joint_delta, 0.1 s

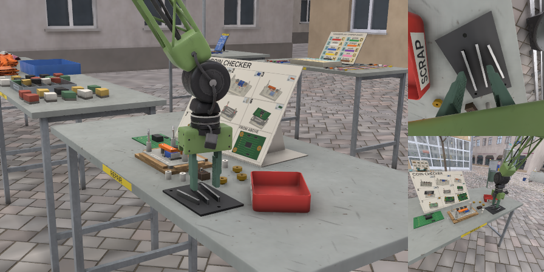R joints 15 40 107 0 33 -97, 800 -202 876, 0 0 -100, -99 15 0, 43. Torso joints 603. Base. Camera 264 -1069 1245, 51 83 -24, 85 -52 0

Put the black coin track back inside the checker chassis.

R500508504500488500500
